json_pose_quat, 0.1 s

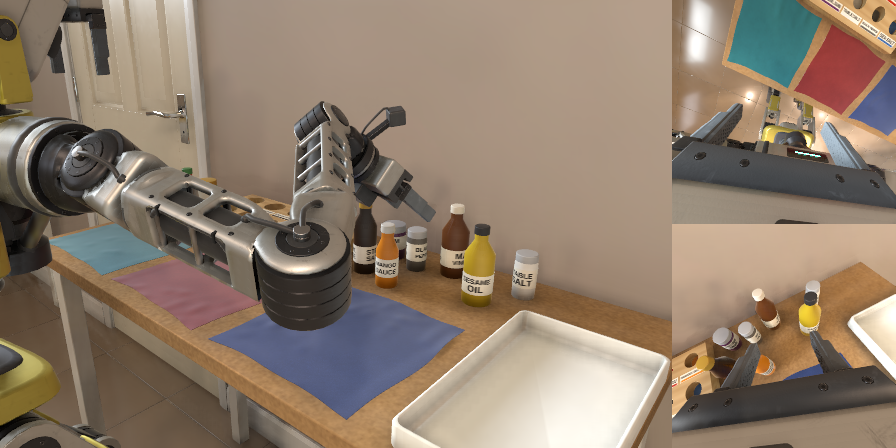R 402 -465 169, 67 -37 -65, -48 -87 0, 70. L 260 102 375, 0 0 -100, 0 -100 0, 110. Base. Camera -367 -769 426, 82 47 -33, 50 -87 0
{"right": {"position": [0.402, -0.465, 0.169], "rotation": [0.106, 0.878, -0.227, 0.408], "gripper": 0.070}, "left": {"position": [0.260, 0.102, 0.375], "rotation": [0.001, 1.000, 0.001, 0.000], "gripper": 0.110}, "base": [0.000, 0.000, 0.000]}

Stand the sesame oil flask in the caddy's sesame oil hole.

{"right": {"position": [0.405, -0.469, 0.167], "rotation": [0.110, 0.876, -0.230, 0.410]}}
